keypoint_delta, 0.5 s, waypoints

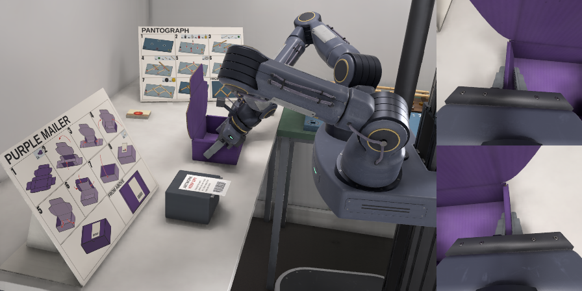R 35 655 1549, -62 78 11, 18 0 98, 9. L -1 647 1347, -64 76 11, 17 0 99, 19. Base. Camera 677, 2 42 91, 100 -4 0

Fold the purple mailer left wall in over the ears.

R502507500494495507493495498 L497501497497499489501499510 B500500500
